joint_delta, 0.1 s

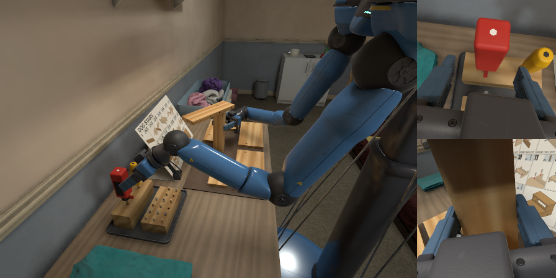R joints 34 15 64 89 -97 -101, 538 -254 159, 44 90 0, 90 -44 0, 72. L joints 6 15 100 -4 -69 -1, 671 295 209, 72 14 -68, 12 -99 -7, 80. Torso joints 712. Base. Camera 254 707 681, 29 -80 -52, -94 -34 0

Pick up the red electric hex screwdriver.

R500501495500501501490 L504528442514556536500 B500500500
